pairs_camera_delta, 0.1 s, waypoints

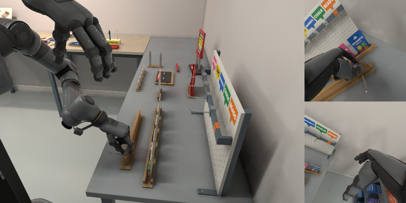R -134 -74 402, -1 85 53, 92 21 -32, 96, tips 17 -13 122, 29 106 123, 6 107 125, -18 107 121. L -113 184 808, 15 85 50, -98 8 17, 0, tips 28 -49 120, 26 -78 126, 6 -35 77, -12 -33 68. Base. Camera 638, 1 -85 -53

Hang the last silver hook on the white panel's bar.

R: position x=+0 y=+0 z=+0 thumb thumb_x=+0 thumb_y=+0 thumb_z=+0 | L: position x=+8 y=-56 z=-38 rotation rx=+0.0 ry=-0.2 rz=-0.7 grip=+1 thumb thumb_x=-1 thumb_y=-2 thumb_z=-1 index index_x=+0 index_y=+3 index_z=+0 middle middle_x=+0 middle_y=-1 middle_z=+0 ring ring_x=+0 ring_y=-1 ring_z=+1 | base forward=+0 left=+0 turn_left=+0.0
